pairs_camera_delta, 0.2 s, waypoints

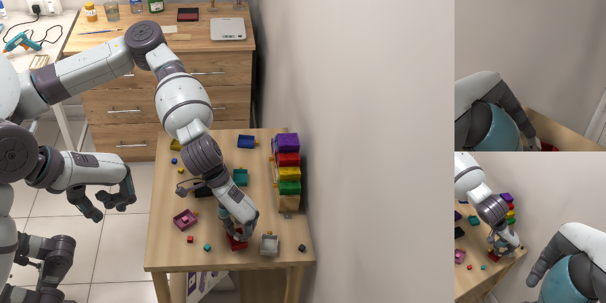R -217 105 799, 1 72 69, 89 -32 33, 11, tips 21 35 153, 23 80 154, 9 54 92. L 28 220 1175, 0 71 70, -87 -35 35, 2, tips 21 -42 152, 24 -74 154, 9 -55 81. Base. Camera 1834, -1 -72 -69

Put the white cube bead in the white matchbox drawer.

R: position x=+0 y=+0 z=+0 grip=+1 thumb thumb_x=+0 thumb_y=+0 thumb_z=+0 index index_x=+0 index_y=+0 index_z=+0 middle middle_x=+0 middle_y=+0 middle_z=+0 | L: position x=+41 y=+4 z=+0 rotation rx=-0.9 ry=+10.0 rz=+9.3 grip=-2 thumb thumb_x=+1 thumb_y=-3 thumb_z=-1 index index_x=+1 index_y=+3 index_z=-1 middle middle_x=+0 middle_y=+1 middle_z=+0 | base forward=+0 left=+0 turn_left=+0.0
